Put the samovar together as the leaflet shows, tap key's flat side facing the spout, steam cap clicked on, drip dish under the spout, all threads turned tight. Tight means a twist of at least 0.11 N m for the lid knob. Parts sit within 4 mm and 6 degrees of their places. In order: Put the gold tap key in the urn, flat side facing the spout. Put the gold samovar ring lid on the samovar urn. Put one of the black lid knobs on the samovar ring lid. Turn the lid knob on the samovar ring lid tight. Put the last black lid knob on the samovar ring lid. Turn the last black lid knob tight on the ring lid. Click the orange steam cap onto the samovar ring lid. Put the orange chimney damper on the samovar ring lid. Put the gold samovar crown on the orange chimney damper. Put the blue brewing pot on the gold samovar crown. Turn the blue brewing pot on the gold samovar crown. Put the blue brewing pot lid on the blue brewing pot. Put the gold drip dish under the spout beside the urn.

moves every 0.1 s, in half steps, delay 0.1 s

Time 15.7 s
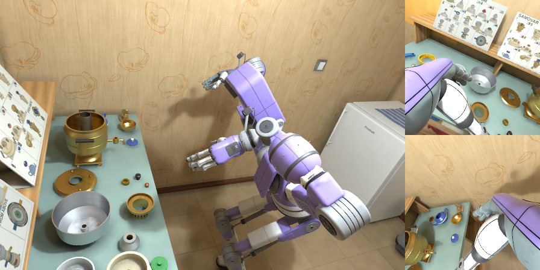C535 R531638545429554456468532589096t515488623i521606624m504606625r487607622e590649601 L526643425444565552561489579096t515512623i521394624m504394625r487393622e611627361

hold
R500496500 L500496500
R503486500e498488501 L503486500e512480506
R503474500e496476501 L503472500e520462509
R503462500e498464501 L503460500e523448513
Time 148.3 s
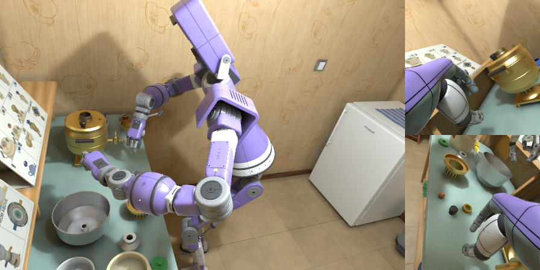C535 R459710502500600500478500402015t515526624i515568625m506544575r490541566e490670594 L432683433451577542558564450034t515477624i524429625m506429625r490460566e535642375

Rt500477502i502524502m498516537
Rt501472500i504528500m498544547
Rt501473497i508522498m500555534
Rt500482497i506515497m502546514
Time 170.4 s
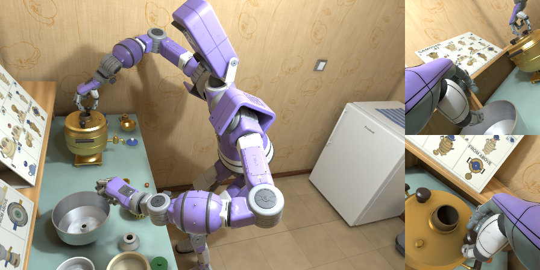C535 R402671514500600501414501450029t515525624i524569625m506569625r490540566e463610588 L455683403442577527569564468034t515477624i524429625m506429625r490460566e569642375

R497500502499420498500
R496500501500420500500
R497500500500418500500e483546488 Le500500500
R500502500499414498500e476556476
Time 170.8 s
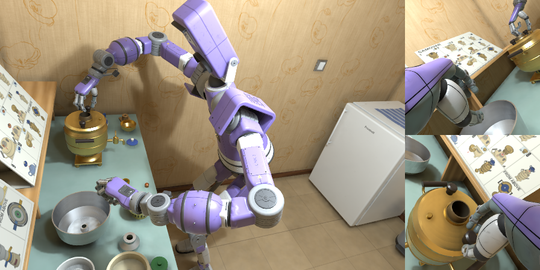C535 R401671513500600501455501411029t515525624i524569625m506569625r490540566e461616588 L455683403442577527569564468034t515477624i524429625m506429625r490460566e569642375

R500504503500404497500
R500500500499422498500
R500502497498460501500
hold
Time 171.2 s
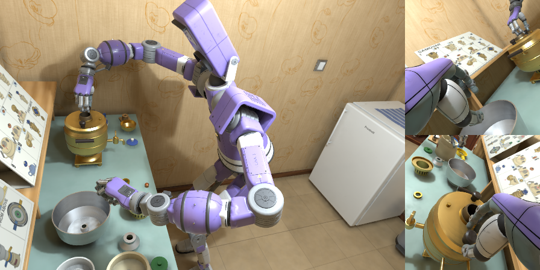C535 R401671513500600500504500400029t515525624i524569625m506569625r490540566e456622581 L455683403442577527569564468034t515477624i524429625m506429625r490460566e569642375

hold
R500500500502500499500t500499500
Rt500504500i500495500m500496500
hold
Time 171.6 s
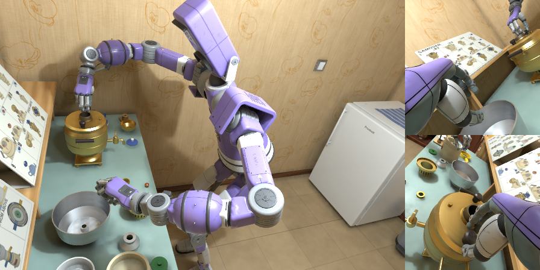C535 R401671514500600500504500400028t515525624i524568625m506568625r490540566e456622581 L455683403442577527569564468034t515477624i524429625m506429625r490460566e569642375

Ri500495500m500495500
Rt500498500i500495500m500495500
Ri500495500m500495500
Ri500499500m500495500
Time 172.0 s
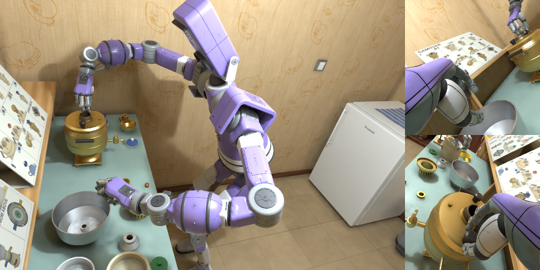C535 R401671514500600500504500400021t515526624i524563626m506563625r490540566e456622581 L455683403442577527569564468034t515477624i524429625m506429625r490460566e569642375

Rt500504499i499498499m500499499
Rt501511498i499496498m500497498r500500498
Rt501515497i499493498m500495497r500500497
Rt501511498i499494498m500495498
R500500500500514500500r500500497
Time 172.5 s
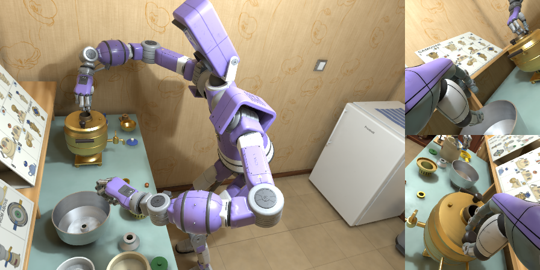C535 R401671514500600500504500400018t515528624i524561625m506561625r490540564e456622581 L455683403442577527569564468034t515477624i524429625m506429625r490460566e569642375

R500500500500536500500r500500497
R500500500500560500500
R500500500500576500500r500500497
R500500500498586501500t502512497i499493498m499494498e526478536
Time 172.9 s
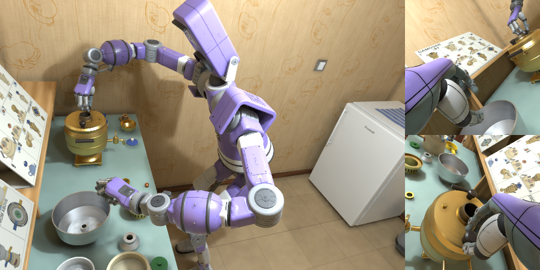C535 R401671514501600501475501403018t515528624i524561625m506561625r490540561e460621587 L455683403442577527569564468034t515477624i524429625m506429625r490460566e569642375

R500500500498588501500t502513497i499492498r500501497
R502500499498588501500t502515496m500493497
R502500499500592500500r500501498
R499500498500596500500t503516496i498490497m500491497r500501498e485500481 Le501500502
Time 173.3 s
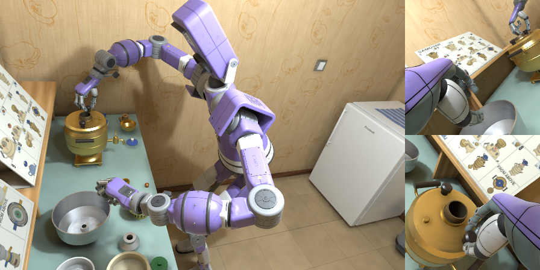C535 R401672514500600500423500437017t514529624i524561625m506561625r490541557e463617590 L455682403442577527569564468034t515477624i524429625m506429625r490460566e570642375

R499500498500602500500r500501499
R499500498500608500500
R499502498500612500500e454486427
R499502498500614500500
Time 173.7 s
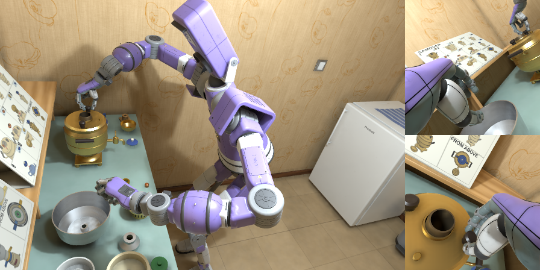C535 R401671514500600500400500504017t514528624i524560625m506560625r490542556e456616580 L455683403442577527569564467034t515477624i524429625m506429625r490460566e569643375

R499500498503614500500e455478402
R499500498502612499500t504518495m500493497r500501499
R500502497502614499500e466486394
R503504498502614496500e477474398
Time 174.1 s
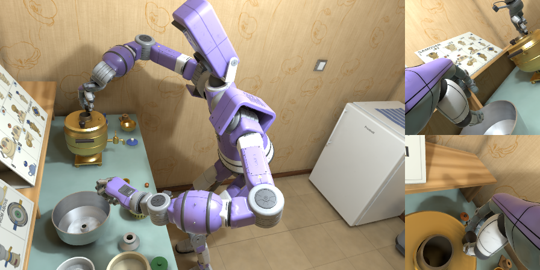C535 R401671514500600499433500574017t514528624i524560625m506560625r490543556e448613561 L455683403442577527569564468034t515477624i524429625m506429625r490460566e569643375

R503502498503616498500e485462392
R502502499502614499500e493472398 Le497498500
R500500497502598499500
R500500497500556497500
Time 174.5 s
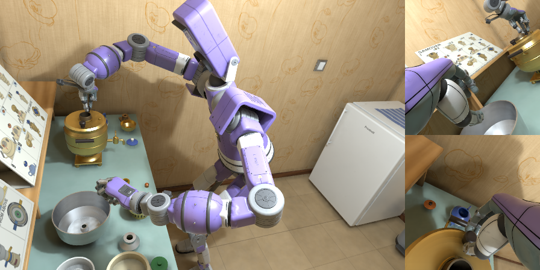C535 R401671514499600500507500600017t514528624i524560625m506561625r490543555e446609542 L455683403442577527569564468034t515477624i524429625m506429625r490460566e569642375

R502500499499518498500
hold
Rt505517495
Rt503511497i499494498m499495498
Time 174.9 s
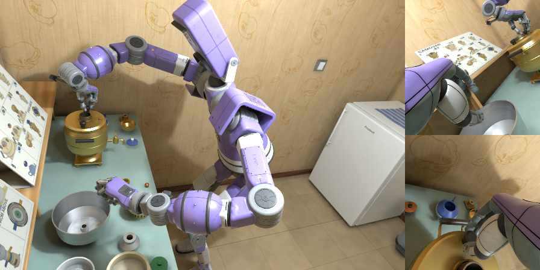C535 R401671514500600500522500598017t515528624i524560625m507561625r490543555e446609541 L455683403442577527569564468034t515477624i524429625m506429625r490460566e569642375

Rt500502500i500499500m500499500
R502502499500498500500t499499500i500501500m500501500
Rt499498500i500501500m500502500
R499502498500482500500t499498500i500502500m500502500
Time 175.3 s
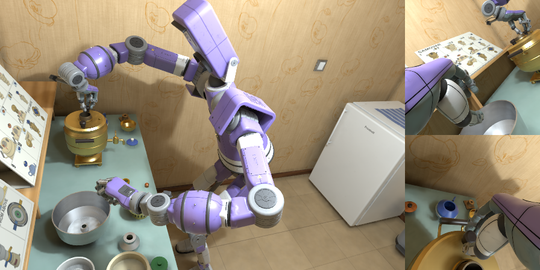C535 R401671514500600500521500598020t515527625i525562626m506562626r490543555e446609541 L455683403442577527569564468034t515477624i524429625m506429625r490460566e569642375

R499500498502444499500t500498500i500502500m500503500e507478528
R500498500500410500500t500496500i500507500m500508500r500499503
R501498502500398500500t500498500i499506500r500497506
R500498500499396498500m500504500r500497507e517474573
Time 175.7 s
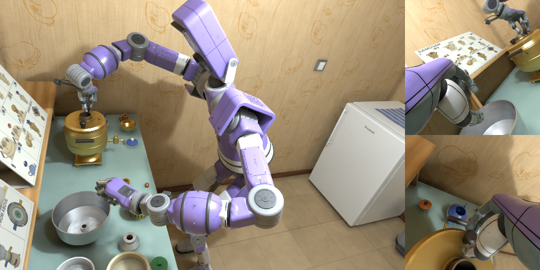C535 R401672514500600500477500597028t514524624i525567626m506568626r490542557e448605551 L455683403442577527569564468034t515477624i524429625m506429625r490460566e569642375

R502502499499396498500t501501500r500498506
R502500499500396500500r500500505
R503502500500394500500e531504593
R500500500499396498500
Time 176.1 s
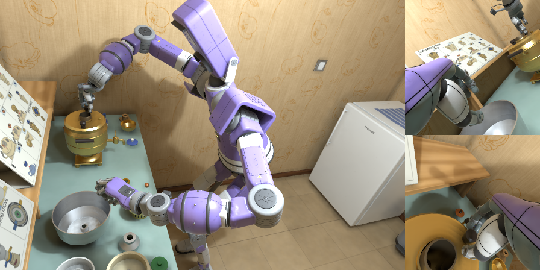C535 R401672513500600501417500556030t515524624i524570626m506570626r490540565e453603568 L455683403442577527569564468034t515477624i524429625m506429625r490460566e569642375

R500500500499394498500e538532595
R498498501498396501500
R500500503498400501500
R500502503499402498500
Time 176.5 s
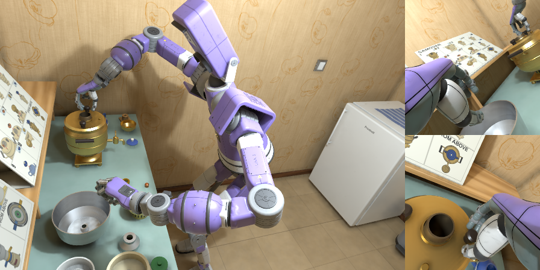C535 R401671513500600501401500483030t515524624i524570626m506570626r490540566e460609585 L455683403442577527569564468034t515477624i524429625m506429625r490460566e569642375

R498500501499412498500
R497500502497418500500e511512517
R497500502497420500500
R497500502499420498500e490538497 Le500500500
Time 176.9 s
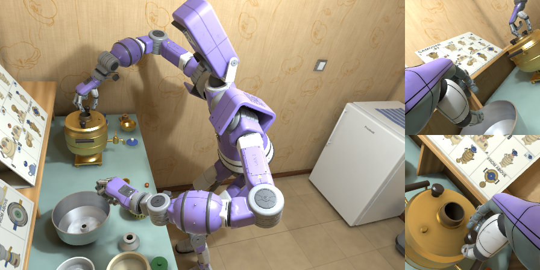C535 R402672513500600501430500428030t515524624i524570626m506570626r490540566e463612589 L455683403442577527569564468034t515477624i524429625m506429625r490460566e569642375

R498500501499418498500e480558485 Le500502500
R498502501500410497500
R498502501500408500500
R499500498498434501500
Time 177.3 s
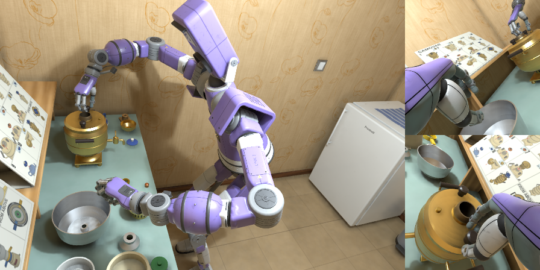C535 R401671514501600501484501401030t515524624i524570626m506570626r490540566e457621583 L455683403442577527569564467034t515477624i524429625m506429625r490460566e570642375

hold
hold
hold
Rt500505500i500493499m500495500
